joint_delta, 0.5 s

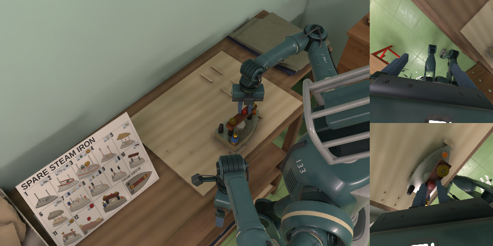R joints 102 74 -96 131 -83 92 129, 332 -277 149, -1 1 -100, -95 -31 0, 25. L joints -26 132 53 130 -50 79 -116, 299 186 266, 0 0 -100, 0 -100 0, 110. Torso joints 349. Base. Camera 245 739 1361, 18 -58 -79, -95 -31 0

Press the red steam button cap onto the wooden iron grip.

R598491538493610579517540 L500500500500500500500500
